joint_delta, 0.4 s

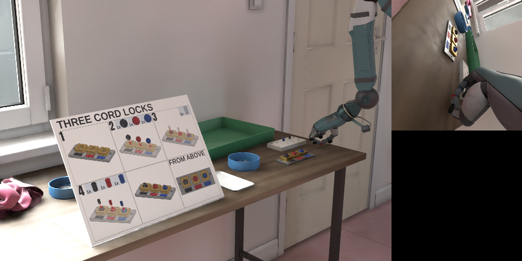R joints 15 47 142 -57 -40, 452 -113 13, 18 -45 -88, 96 28 5, 0, tips 17 36 107, 19 53 108, 7 44 71. Torso joints 605. Base. Camera 551 1752 563, 18 -95 -27, -98 -18 0

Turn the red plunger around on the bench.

R522465485610743500t500502499i500499500m500500500 B500500500
